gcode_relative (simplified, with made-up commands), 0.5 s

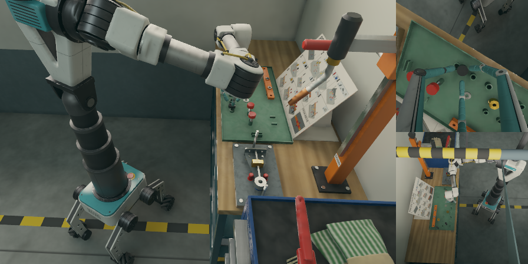R 454 -434 826, -17 -8 -98, 87 45 -19, 41, tips 0 -27 200, 24 13 199, -23 13 199. Base. Camera -433 -735 1583, 61 33 -72, 49 -87 2

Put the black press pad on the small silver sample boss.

G91 G1 X-4.6 Y-1.8 Z-23.8 A-0.4 B0.0 C0.0 S41.7
